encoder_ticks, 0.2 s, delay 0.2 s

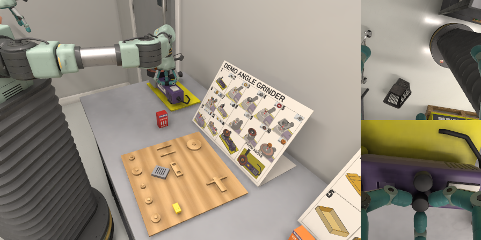R joints 87 61 -93 77 -121 100 -38, 520 -478 95, 0 0 -100, -92 -39 0, 24, tips 0 -21 132, 17 10 132, -17 9 132. L joints 114 49 -83 116 -113 133 -67, 392 227 338, 0 0 -100, 0 -100 0, 142, tips 0 82 147, 71 -41 147, -71 -41 147. Torso joints 403. Base. Camera -439 -868 663, 75 25 -61, 31 -95 0
3036,2746,986,2925,668,3191,1613,24,0,-21,132,17,10,132,-17,9,132,3348,2601,1108,3367,767,3560,1286,142,0,82,147,71,-41,147,-71,-41,147,403,0,0,2048

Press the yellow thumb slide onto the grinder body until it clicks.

3049,2748,984,2929,665,3206,1609,29,0,-23,132,19,11,132,-20,11,132,3348,2601,1108,3367,767,3560,1286,142,0,82,147,71,-41,147,-71,-41,147,403,0,0,2048
